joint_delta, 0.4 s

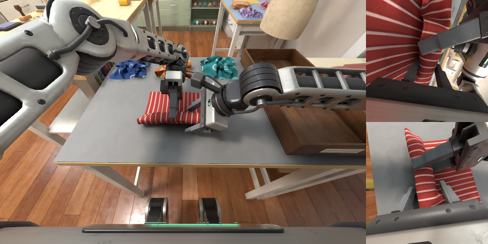R joints 81 46 -89 131 -113 55 0, 366 -23 31, 26 55 -79, 96 -8 25, 64. L joints 98 -9 -146 45 -5 115 -58, 372 29 38, -90 3 -44, -44 2 90, 41. Torso joints 282. Base. Head 0 53. Camera 114 0 347, 61 0 -80, 0 -100 0

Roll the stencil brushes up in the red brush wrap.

R499500500501495500501496 L500500500500500500500497 B500500500
